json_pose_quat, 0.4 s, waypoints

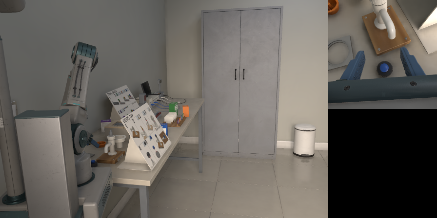R 516 31 124, 63 -38 -68, -54 -84 -3, 62. Base. Camera -1038 -361 654, 97 1 -22, 0 -100 -4
{"arm": {"position": [0.516, 0.031, 0.124], "rotation": [0.099, 0.879, -0.264, 0.386], "gripper": 0.062}, "base": [0.000, 0.000, 0.000]}

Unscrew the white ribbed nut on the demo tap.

{"arm": {"position": [0.541, 0.005, 0.155], "rotation": [-0.001, 0.846, -0.481, 0.227]}}
